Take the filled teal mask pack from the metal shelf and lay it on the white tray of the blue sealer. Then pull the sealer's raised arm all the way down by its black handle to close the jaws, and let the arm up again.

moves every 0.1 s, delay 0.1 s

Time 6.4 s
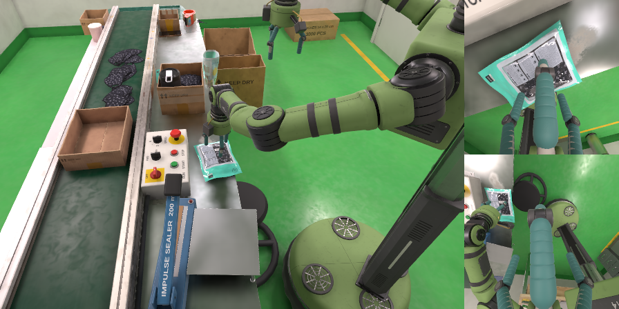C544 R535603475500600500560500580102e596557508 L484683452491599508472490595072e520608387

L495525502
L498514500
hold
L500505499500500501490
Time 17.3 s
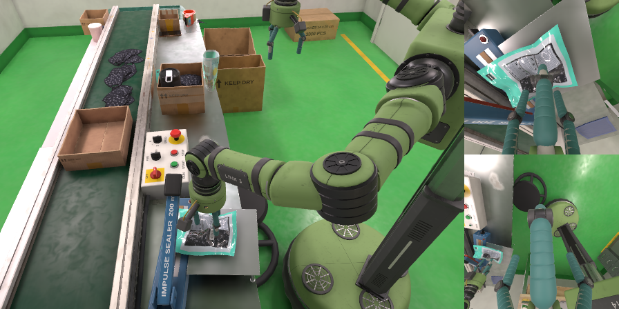C544 R535603475500600500560500580102e596557508 L485662359500600501600500497054e540582322

hold
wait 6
L498492503500502500495
L496483506500504500485
L493466511500508500500
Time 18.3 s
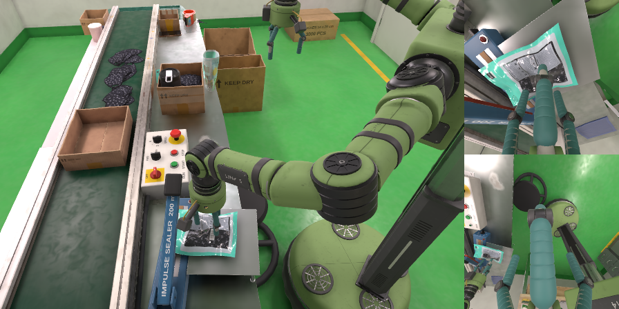C544 R535603475500600500560500580102e596557508 L485662359500600500600500497054e540582322

L490453515500512500487
L485446518500515500500
L479445520500516500482
Re500500500 L469451521500515499500e475501526
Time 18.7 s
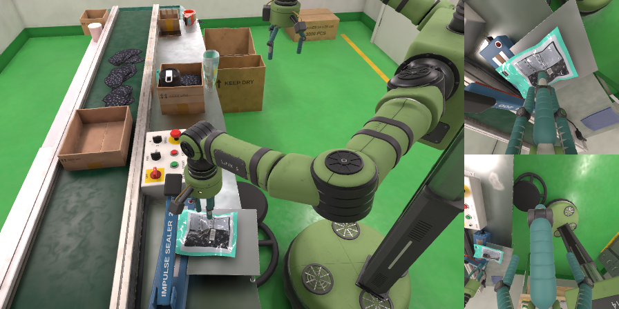C544 R535603475500600500560500580102e596557508 L481648363500600501599500485024e538582324

L459459522500514499483
L451468522500513500500
L450476522500512500500
L458486518500509500500
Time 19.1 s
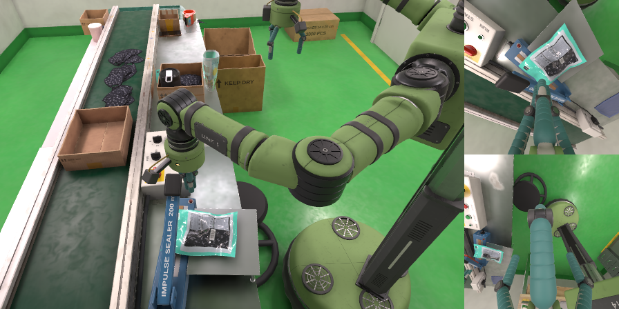C544 R535603475500600500560500580102e596557508 L469635369500600501595500470002e528583335

L469493514500506500500
L481498508
L490500504499502501500
hold
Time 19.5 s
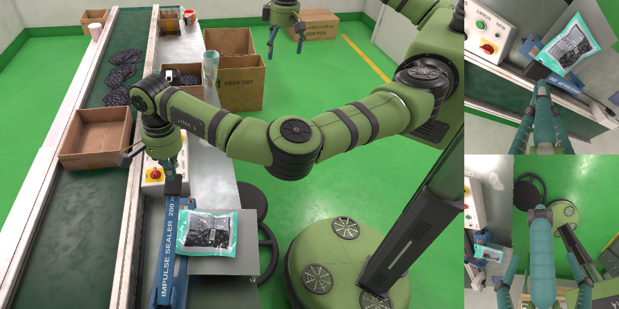C544 R535603475500600500560500580102e596557508 L460633374501600501593499464002e522583345

hold
hold
hold
L500506500
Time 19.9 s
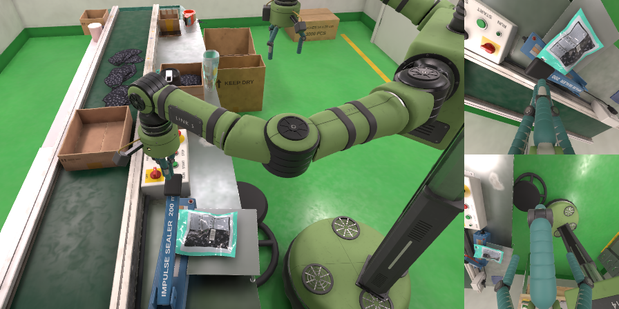C544 R535603475500600500560500580102e596557508 L459633374500600500593500463002e522583345

L501512499
L501522499
L501530501
L501537505
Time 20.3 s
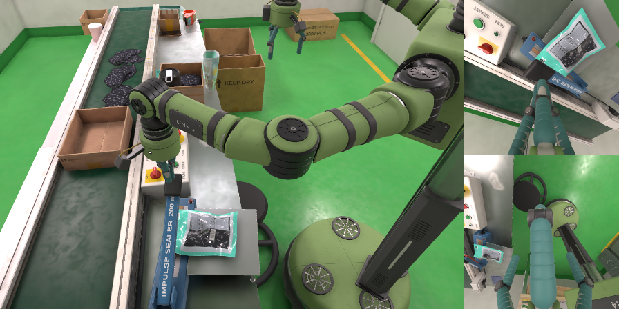C544 R535603475500600500560500580102e596557508 L459638374500600500593500463002e522584344

L501542511
L502544515
L502548516
L501551516
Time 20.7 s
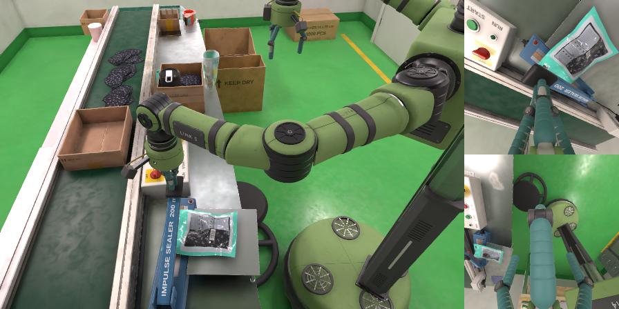C544 R535603475500600500560500580102e596557508 L459647377499600501593501464002e522587345

L501552514
L501551512
L501549509
L501545507
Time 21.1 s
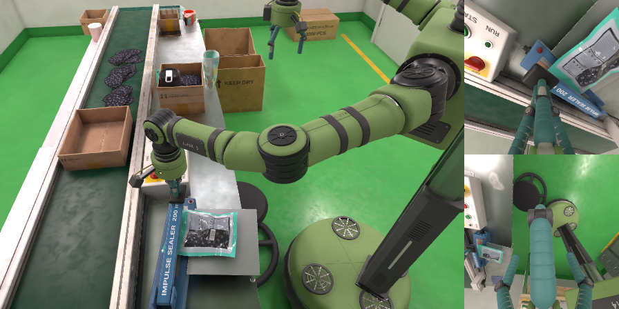C544 R535603475500600500560500580102e596557508 L459660381499600501593501464002e521592349

L501541505
L501534504
L501528503
L501525502
